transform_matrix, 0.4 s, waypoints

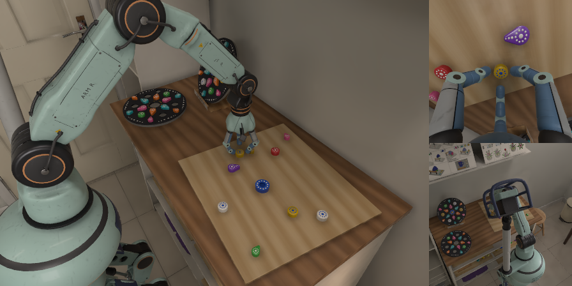R 503 -29 47, 0 0 -100, -49 87 0, 40, tips 0 -28 147, 24 14 146, -24 14 146. Base. Camera 66 -633 721, 37 66 -66, 85 -52 -5
matrix: -0.873 -0.488 0.000 0.503 -0.488 0.873 0.000 -0.029 0.000 0.000 -1.000 0.047; gripper: 0.040; thumb: 0.000 -0.028 0.147; index: 0.024 0.014 0.146; middle: -0.024 0.014 0.146
base: 0.000 0.000 0.000

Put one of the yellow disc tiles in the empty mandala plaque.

matrix: -0.873 -0.488 0.000 0.503 -0.488 0.873 -0.002 -0.029 0.001 -0.002 -1.000 0.031; gripper: 0.039
